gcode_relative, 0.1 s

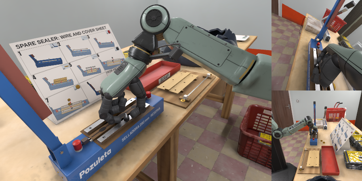R 93 554 68, -6 -5 -100, -64 77 0, 13, tips 23 34 128, 23 78 130, 8 53 90, -13 48 80. Base. Camera -239 406 352, 83 28 -48, 27 -96 -9

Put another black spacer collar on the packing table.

G91 G1 X0.0 Y0.0 Z0.0 A0.0 B0.0 C0.0 S5.4
M100 (thumb) 0.0 1.0 0.0
M100 (index) 0.0 -1.0 0.0
